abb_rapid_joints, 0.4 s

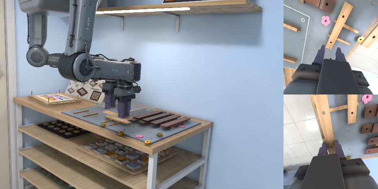R joints -13 2 -13 104 -60 -91 -29, 290 -111 89, 0 0 -100, 98 22 0, 27. L joints -8 4 -24 99 -23 -90 -18, 337 83 85, 1 0 -100, -90 -43 -1, 38. Torso joints 619. Base. Camera -376 -1057 402, 62 76 -18, 78 -62 6
T_ROB_R: MoveAbsJ [-13.3,2.3,-13.3,104.2,-60.3,-90.9,-28.6], vmax, fine, tool0;
T_ROB_R: g_MoveTo 27.0;
T_ROB_L: MoveAbsJ [-7.6,3.5,-23.8,98.9,-23.1,-90.4,-17.6], vmax, fine, tool0;
T_ROB_L: g_MoveTo 38.0;
Set_torso [618.5];
Set_base [0.0,0.0,0.0];

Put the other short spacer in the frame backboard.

T_ROB_R: MoveAbsJ [-13.3,2.3,-13.3,104.2,-60.4,-90.9,-28.6], vmax, fine, tool0;
T_ROB_R: g_MoveTo 0.0;
T_ROB_L: MoveAbsJ [-4.9,3.5,-25.3,94.2,-27.9,-87.9,-24.1], vmax, fine, tool0;
